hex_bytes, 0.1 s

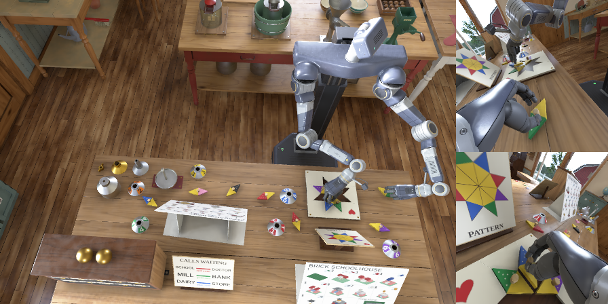R 524 1606 608, -3 96 -28, -91 -14 -39, 7, tips 15 35 124, 23 57 125, 6 57 125, -10 43 56, -22 42 51. L 857 1618 671, -21 93 30, 98 19 10, 26, tips 16 -26 124, 24 -66 125, 6 -68 125, -10 -41 66, -21 -40 60. Base. Camera 1664, -1 87 49, 100 1 0

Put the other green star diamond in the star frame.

7F27FB81E800800800FFF8008008008008008008008008008008008008008008007F5811835800800800CB87F57E9800800821800800826800800800800800800800800800800
